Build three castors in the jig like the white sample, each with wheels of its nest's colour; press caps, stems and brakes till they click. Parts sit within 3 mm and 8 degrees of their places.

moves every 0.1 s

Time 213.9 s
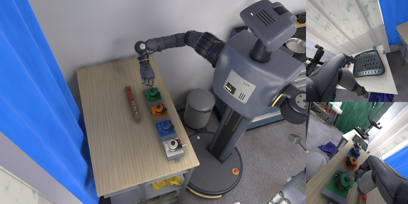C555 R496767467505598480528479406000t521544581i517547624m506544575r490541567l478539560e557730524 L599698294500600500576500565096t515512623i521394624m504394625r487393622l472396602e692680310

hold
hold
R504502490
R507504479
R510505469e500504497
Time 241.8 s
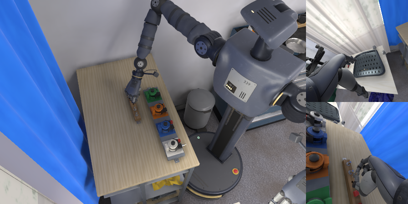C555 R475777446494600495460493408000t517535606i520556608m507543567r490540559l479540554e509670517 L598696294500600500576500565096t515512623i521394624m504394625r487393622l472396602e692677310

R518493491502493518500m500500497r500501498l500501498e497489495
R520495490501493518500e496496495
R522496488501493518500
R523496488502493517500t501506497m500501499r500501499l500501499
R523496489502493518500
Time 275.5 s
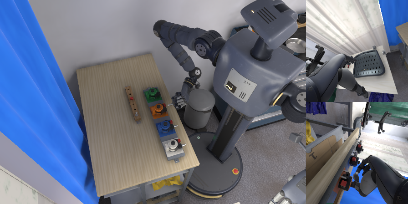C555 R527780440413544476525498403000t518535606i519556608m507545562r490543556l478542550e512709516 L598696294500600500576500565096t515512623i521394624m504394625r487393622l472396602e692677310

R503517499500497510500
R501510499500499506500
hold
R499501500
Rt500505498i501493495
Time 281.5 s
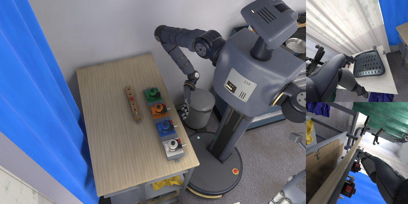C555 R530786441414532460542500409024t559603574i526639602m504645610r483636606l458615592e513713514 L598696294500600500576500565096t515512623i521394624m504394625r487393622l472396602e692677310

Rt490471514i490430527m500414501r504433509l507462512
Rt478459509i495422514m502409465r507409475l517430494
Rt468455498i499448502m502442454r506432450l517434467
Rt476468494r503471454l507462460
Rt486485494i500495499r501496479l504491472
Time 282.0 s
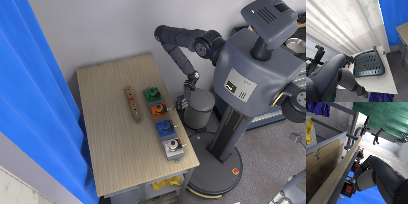C555 R530786441414532460542500409000t528551584i516554626m506544581r490540573l474539571e513713514 L598696294500600500576500565096t515512623i521394624m504394625r487393622l472396602e692677310

Rt495496497r500500493l504500490
R499499500t497497498i499500500m500499498l501500495
R493499498500501501500i500498499m501499498
R487500497499501501500i501497499m501499498
R484501497i501495499m500500496
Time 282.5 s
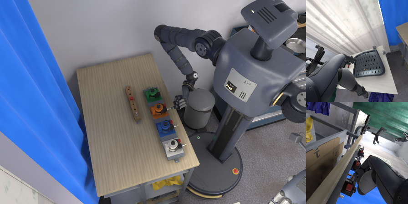C555 R527786440413531461541500409000t521544580i517549625m506543578r490540566l478538560e513713514 L599696294500600500576500565096t515512623i521394624m504394625r487393622l472396602e692677310

R483502497i500499500m500501497
R481502497
R477502497i500497499
R477502497
R479503498
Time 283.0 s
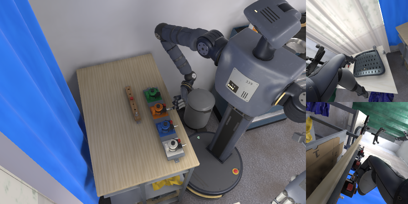C555 R526786439414532460542499409000t521544580i517550625m506544575r490540566l478538559e512711514 L600696294499600500576500565096t515512623i521394624m504394625r487393622l472396602e692677310

R488502500i501496499
R498501504
R503500513i501495498
R505499520
R495499519
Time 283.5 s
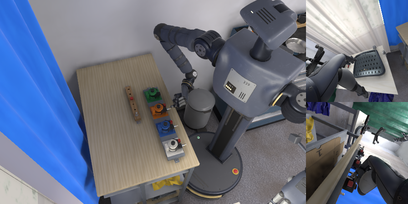C555 R527786444413531461541500409000t521544580i518547624m506544575r490540566l478538559e513711515 L598696294500600500576500565096t515512623i521394624m504394625r487393622l472396602e692677310

R484499512
R479500502
R480501497
R482502496
R483502497i500501501
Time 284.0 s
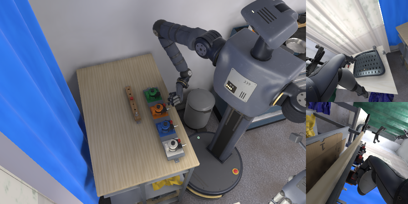C555 R519786446414531460542499409000t521544580i519540621m506544575r490540566l478538559e511706516 L599696294500600500576500565096t515512623i521394624m504394625r487393622l472396602e692677310

R478502496
R475502495i498508503
R484502495i498509504
R493500495i498511505
R507498495
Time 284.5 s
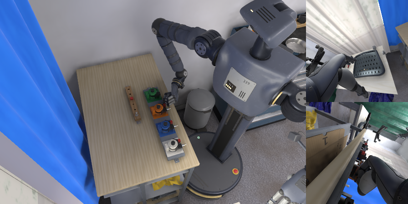C555 R512787446413531461541500409000t521543580i519540622m506544575r490540566l478538559e510704516 L598696295500600500576500565096t515512623i521394624m504394625r487393622l472396602e692677310

R519496497i497514505
R528493499i497515505
R531490501i497515504
R524486500i497514504
R513485501i499505501
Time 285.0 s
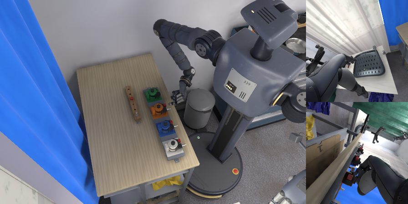C555 R524783447413531461541500409000t521544580i516555626m506544575r490540566l478538559e512705516 L599696294500600500576500565096t515512623i521394624m504394625r487393622l472396602e692677310

R505491501i500498500
R501497501i501496499
hold
Ri501495498
R501502500i500496499
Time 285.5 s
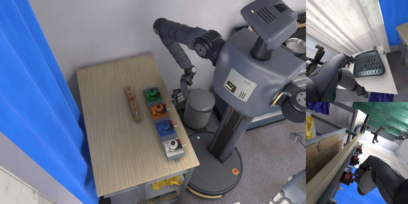C555 R525781447413531461541500409000t521544580i517551625m506544575r490540566l478538559e512704517 L598696294500600500576500565096t515512623i521394624m504394625r487393622l472396602e692677310

R502510500i500496499
R501518501501500500500i501497499
R492514499i500499500
R483506496
R480502495
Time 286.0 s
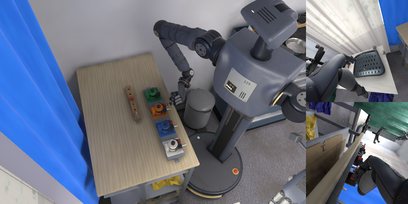C555 R521786446413531461541500409000t521544580i517548624m506544575r490540566l478538559e512707516 L598696294500600500576500565096t515512623i521394624m504394625r487393622l472396602e692677310

R482502496
R482502497
R477502496
R471503495i499503501
R466504494i499504501
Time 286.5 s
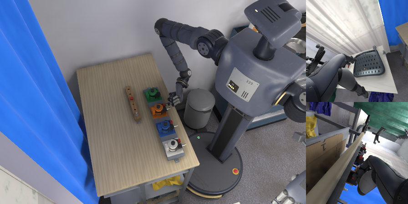C555 R519787446414532460543500409000t521544580i518545624m506544575r490540566l478538559e511705516 L601696294499600500576501565096t515512623i521394624m504394625r487393622l472396602e692677310

R465504494
R467504494
R475503496i500502501e495500496
R486501498i499504502
R501498500i499503501 L490500499
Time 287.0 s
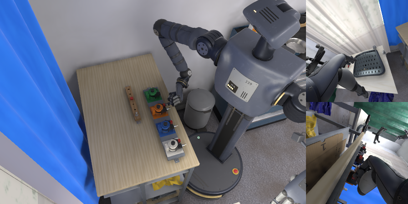C555 R519787446414532460542500409000t521544580i518545624m506544575r490540566l478538559e510705515 L600696294500600500576500565096t515512623i521394624m504394625r487393622l472396602e692677310

R514493503i499506502 L494500499
R519487503
R516484503i500502501
R508489502i500499500 L503500501
Ri500498499
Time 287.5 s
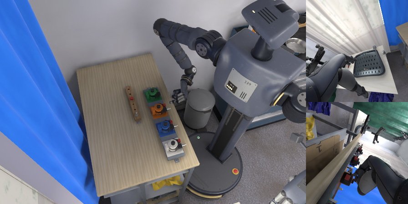C555 R525781447413531461541501409000t521544580i517549625m506544575r490540566l478538559e511704516 L599696294500600500576500565096t515512623i521394624m504394625r487393622l472396602e692677310

hold
hold
hold
Rt499501508i498511503
Rt498493528i497530505 L502500499
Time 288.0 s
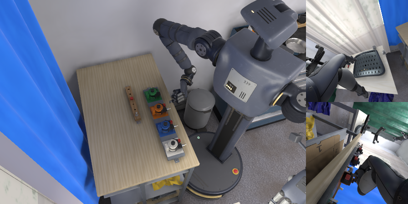C555 R525781447413531461541501409000t521544585i517550625m506544575r490540566l478538559e512704517 L599696294500600500576500565096t515512623i521394624m504394625r487393622l472396602e692677310

Rt496469542i497548502
R499500500t495450534i499549497l501501500
Rt497456517i501535495
Rt498471502i501519496
Rt499487498
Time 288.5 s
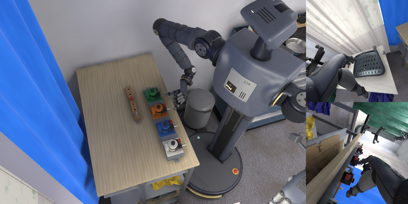C555 R525781447413531461541500409068t515492624i516604624m506544575r490540566l478539559e511704517 L598696294500600500576500565096t515512623i521394624m504394625r487393622l472396602e692677310

hold
hold
hold
hold
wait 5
R503492501501501499500t500507502i499494502
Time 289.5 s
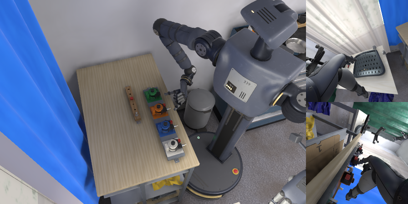C555 R525781447413531461541501409072t515488623i516606624m506544575r490540566l478539559e511704517 L598696294500600500576500565096t515512623i521394624m504394625r487393622l472396602e692677310

R504483502503503498500t500515501i499484500
R496480503507506496500t500515500i500484498
R482483502510509493500t500510497i500489495
R465487501511511491500t500508493i501489485
R453490501511512491500t501511486i501488485
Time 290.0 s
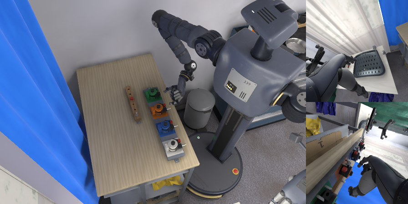C555 R518773449413544477530510405043t515506622i515585619m506544575r490540566l478539559e509690518 L599696294500600500576500565096t515512623i521394624m504394625r487393622l472396602e692677310

R447492502511512491500t500510485i501489488
R446494503510511490500t501511489i501490496
R451497504508509488500t501511495i501489500
R459499505506507485500t501510498i500495500
R467500505503504483500t501509499i501495500
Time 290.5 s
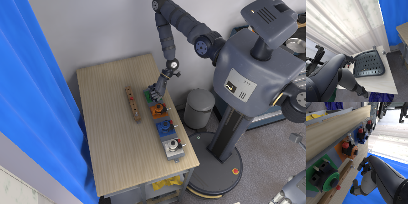C555 R492772452422563501516521404017t517523607i517567608m506544575r490540566l478539559e511670519 L598696294500600500576500565096t515512623i521394624m504394625r487393622l472396602e692677310

R473501505501502481500t499498499i500498499m500500499
R476502505500501480500t499496500i500498500m500500499
R477502505499500480500t500500501i500499500m499500500
R478503505499500480500t501503500m500500501
R478504506500500480500t501504500
